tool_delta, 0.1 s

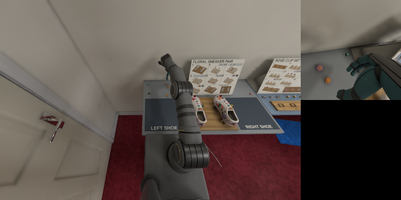R 168 616 638, -14 98 -15, 87 19 45, 43, tips 12 11 104, 20 67 105, 5 67 105. Base. Head 0 56. Camera 1536, 0 83 56, 100 0 0

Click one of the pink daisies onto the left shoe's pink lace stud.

R540514548481503471500t500500500i500500500m500499500 B500500500
